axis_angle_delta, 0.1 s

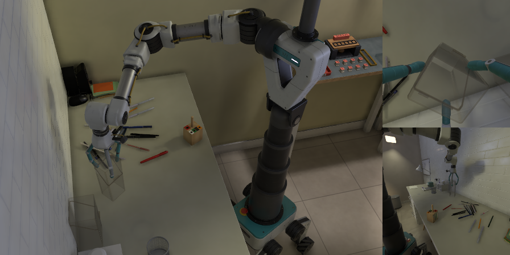R 641 -319 191, 0 1 -100, 98 22 0, 77, tips 0 -44 199, 39 23 199, -39 23 199. Base. Camera 1093 722 1554, -44 -53 -72, -77 64 0

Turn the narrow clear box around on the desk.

position: -0.4 0.1 0.0; rotation: 0.00 0.00 1.00 16.0; gripper: 6.2; thumb: 0.0 0.7 0.0; index: -1.2 -0.5 -0.2; middle: 1.2 -0.7 -0.1
base: 0.0 0.0 0.0
